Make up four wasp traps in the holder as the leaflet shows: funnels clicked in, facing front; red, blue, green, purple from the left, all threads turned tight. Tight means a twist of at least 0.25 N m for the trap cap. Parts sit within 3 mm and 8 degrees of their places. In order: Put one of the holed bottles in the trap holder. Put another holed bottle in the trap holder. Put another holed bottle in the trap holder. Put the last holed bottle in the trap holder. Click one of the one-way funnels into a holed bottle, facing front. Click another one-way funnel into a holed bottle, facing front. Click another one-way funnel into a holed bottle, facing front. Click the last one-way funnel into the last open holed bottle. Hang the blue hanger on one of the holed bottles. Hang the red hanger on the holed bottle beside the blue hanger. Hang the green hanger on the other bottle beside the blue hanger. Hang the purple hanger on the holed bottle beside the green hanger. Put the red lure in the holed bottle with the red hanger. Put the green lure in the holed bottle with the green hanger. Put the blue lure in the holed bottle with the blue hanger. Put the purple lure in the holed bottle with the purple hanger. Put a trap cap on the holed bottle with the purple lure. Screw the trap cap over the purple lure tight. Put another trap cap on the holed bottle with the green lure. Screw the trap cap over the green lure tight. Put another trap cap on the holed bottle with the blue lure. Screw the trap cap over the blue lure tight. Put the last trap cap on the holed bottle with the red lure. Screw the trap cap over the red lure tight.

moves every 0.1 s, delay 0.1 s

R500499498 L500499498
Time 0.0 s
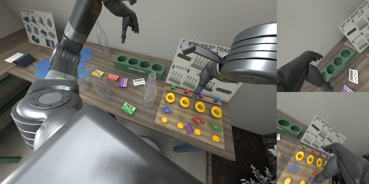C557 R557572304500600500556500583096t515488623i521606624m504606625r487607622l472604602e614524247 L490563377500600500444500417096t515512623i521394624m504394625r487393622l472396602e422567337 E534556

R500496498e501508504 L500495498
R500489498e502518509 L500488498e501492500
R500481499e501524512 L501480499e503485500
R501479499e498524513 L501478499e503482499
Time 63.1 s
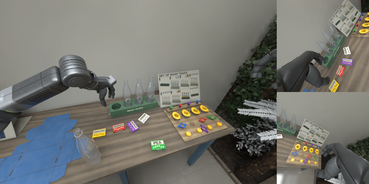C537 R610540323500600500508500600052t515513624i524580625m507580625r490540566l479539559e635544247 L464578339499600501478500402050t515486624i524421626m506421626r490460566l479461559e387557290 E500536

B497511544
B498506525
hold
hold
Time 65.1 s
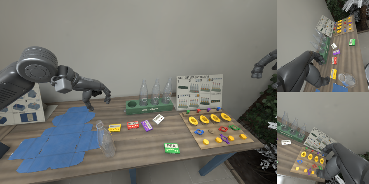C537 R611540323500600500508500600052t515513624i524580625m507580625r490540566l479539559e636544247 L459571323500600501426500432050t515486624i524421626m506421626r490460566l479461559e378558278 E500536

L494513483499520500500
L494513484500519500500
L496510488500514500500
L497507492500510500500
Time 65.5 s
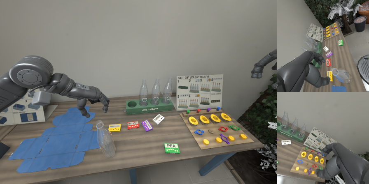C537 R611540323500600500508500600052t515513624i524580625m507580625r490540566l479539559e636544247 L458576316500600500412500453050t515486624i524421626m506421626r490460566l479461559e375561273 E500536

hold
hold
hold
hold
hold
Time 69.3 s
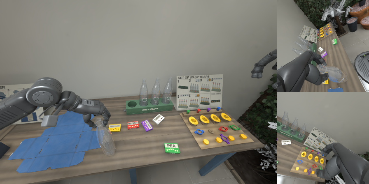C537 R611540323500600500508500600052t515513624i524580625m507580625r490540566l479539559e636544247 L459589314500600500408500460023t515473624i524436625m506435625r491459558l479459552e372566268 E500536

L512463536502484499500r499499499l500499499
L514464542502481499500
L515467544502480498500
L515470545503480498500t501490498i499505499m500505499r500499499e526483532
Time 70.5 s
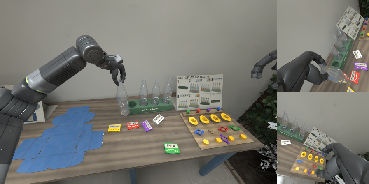C537 R611541323500600500508500600052t515513624i524580625m507580625r490540566l479539559e636544247 L476566365503600509459509409021t515473624i524437625m506436626r490458556l478458551e402554301 E500536

L517513551503480499500e541496519
L517514552503480499500
L514512544503482499500t501488497
L511509532503487499500
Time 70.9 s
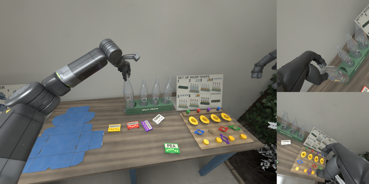C537 R611540322500600500508500600052t515513624i524580625m507580625r490540566l479539559e636544247 L483571385501599512483512402022t515473624i524437625m506436626r490457556l478458551e417552308 E500536

L505505518502493499500m500507497
hold
L498501501501499500500t500492498i500504499m500505498
hold
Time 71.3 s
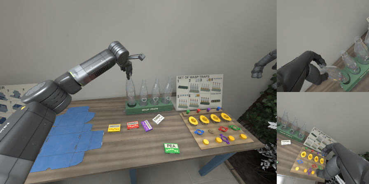C537 R611540322500600500508500600052t515513624i524580625m507580625r490540566l479539559e636544247 L485573392501599514492514401022t515473624i524437625m506436626r490457556l478458551e426552310 E500536

hold
Lt500491498
hold
hold
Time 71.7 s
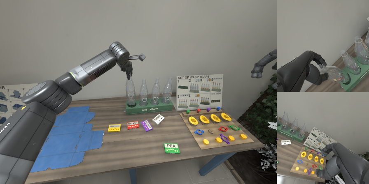C537 R611540322500600500508500600052t515513624i524580625m507580625r490540566l479539559e636544247 L486573392501599514493514401022t515473624i524437625m506436626r490457556l478458551e426552311 E500536

hold
hold
hold
L498498498
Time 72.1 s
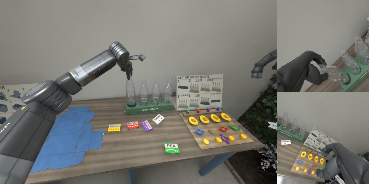C537 R611540322500600500508500600052t515513624i524580625m507580625r490540566l479539559e636544247 L485573392501599514493514401022t515473624i524437625m506436626r490457556l478458551e426552311 E500536

hold
hold
hold
hold
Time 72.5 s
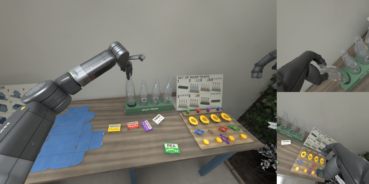C537 R611540322500600500508500600052t515513624i524580625m507580625r490540566l479539559e636544247 L485573392501599514493514401022t515473624i524437625m506436626r490457556l478458551e426552310 E500536

L500500498500498500500
L501503498500495499500
L501504497501494499500
L501505498501494500500
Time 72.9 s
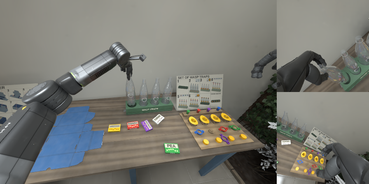C537 R611540322500600500508500600052t515513624i524580625m507580625r490540566l479539559e636544247 L486574392501599514497514401022t515473624i524437625m506436626r490457556l478458551e426552311 E500536

L500505498500496500500
L499505498
L498505499
L498505499
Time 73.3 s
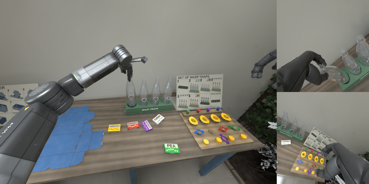C537 R611540322500600500508500600052t515513624i524580625m507580625r490540566l479539559e636544247 L486576391500599514501514401022t515473624i524437625m506436626r490457556l478458551e427553311 E500536

L499504497
L499503495
L499502496t501491498i499503500
L499503498
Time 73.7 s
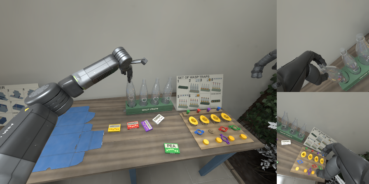C537 R611540322500600500508500600052t515513624i524580625m507580625r490540566l479539559e636544247 L486578390500599514501514401022t515473624i524437625m506436626r490457556l478458551e426554311 E500536

L499504500499500500500
L499504501
L499502501
L499500500
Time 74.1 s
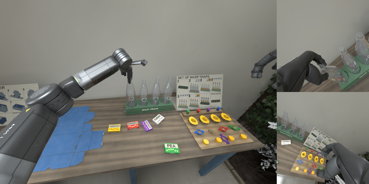C537 R611540322500600500508500600052t515513624i524580625m507580625r490540566l479539559e636544247 L486580391500599513501513401022t516473624i524436626m506436626r490457556l478458551e427555311 E500536

hold
Lt500492498
hold
L499501503498500500500
L499506510495500500500t500491498
L500510516493500501500
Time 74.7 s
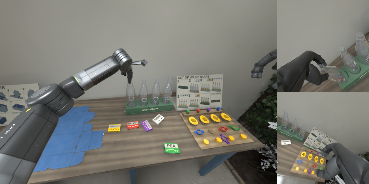C537 R611540322500600500508500600052t515513624i524580625m507580625r490540566l479539559e636544247 L486580391500599513501513401023t516474624i524436626m506436626r490457556l478458551e427555311 E500536

L501512518493500501500t500490498
L501513516494500501500
L500515512495500500500t500488497i499504498m500507497
L499516507496500500500t500490498i500504499m500506498
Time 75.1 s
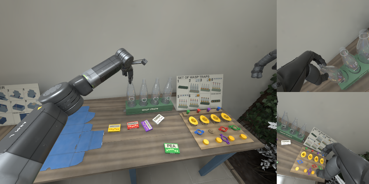C537 R611540322500600500508500600052t515513624i524580625m507580625r490540566l479539559e636544247 L487585398499600504501504400023t516474624i524436626m506436626r490457556l478458551e436555312 E500536

L498514503i500503499
L499508500
hold
L499500499
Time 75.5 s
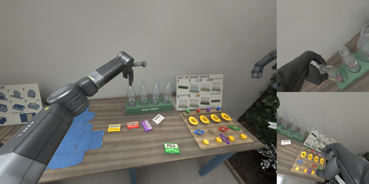C537 R611540322500600500508500600052t515513624i524580625m507580625r490540566l479539559e636544247 L486590400499600500501500400023t515473624i524436626m506435626r490457556l478458551e440556313 E500536

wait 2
Lt500492498
hold
Lt500490498m499506497
Lt501489497i499504499m499507497
Lt500491498m500505498
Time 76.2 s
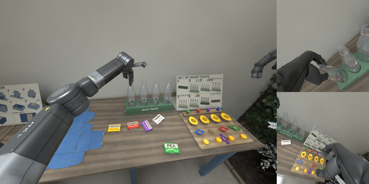C537 R611540322500600500508500600052t515513624i524580625m507580625r490540566l479539559e636544247 L487591400499600500501500400022t515473624i524436625m506436626r490457556l478458551e440557313 E500536

Lt500497500i500501500m501502500
Lt500501500i500499500m501499500
Lt500501500i500498500m500498500
Lt500502500i500498500m500498500
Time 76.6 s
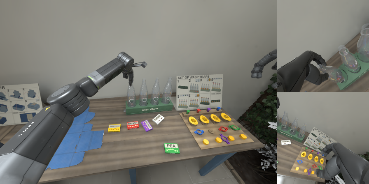C537 R611540322500600500508500600052t515513624i524580625m507580625r490540566l479539559e636544247 L487590400499600500501500400024t515474624i524436626m506435626r490457556l478458551e440557313 E500536

Lt500502500i500497500m500497500
Lt500506500i500493500m500493500r500501501l500501501
Lt500511500i500488500m500489500r500500503
Lt500511500i500488500m500489500r500501504l500502505
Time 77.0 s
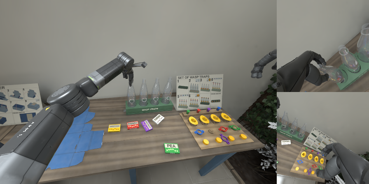C537 R611540322500600500508500600052t515513624i524580625m507580625r490540566l479539559e636544247 L487591400499600500501500400031t515477624i524432626m506431626r490457556l478458551e440557313 E500536

Lt500506500r500501503l500501504
Li499497500r500503504
Lr500502504l501500502
L499497499r500502503
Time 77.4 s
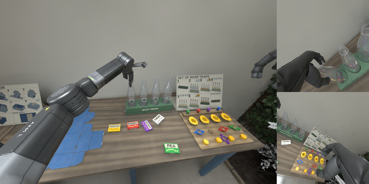C537 R611540322500600500508500600052t515513624i524580625m507580625r490540566l479539559e636544247 L487591400499600500501500400052t515487624i524420626m506420626r490459561l478460556e440557313 E500536

L499487499r500500502l500500502
L498476499t500499500i500501500m500501500r500500502l500500502
L494467499500499500500e503479499
L487466499500498500500
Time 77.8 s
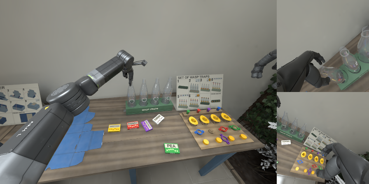C537 R611540322500600500508500600052t515513624i524580625m507580625r490540566l479539559e636544247 L486587400499600500501500400052t515487624i523420626m506420626r490460565l478460558e441555313 E500536

L470470500500495500500l501500501
L452479502500492500500
L439484503500490500500l500501501
L436486503500490500500
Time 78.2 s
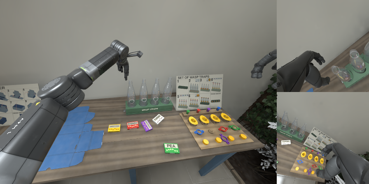C537 R610540322500600500508500600052t515513624i524580625m507580625r490540566l479539559e635544247 L477576401499600500507500400050t515486624i523421626m506421626r490460566l479460559e436549312 E500536

L437485503500490500500
L442486503500490499500
L461490502
L482496500500497500500e494494498
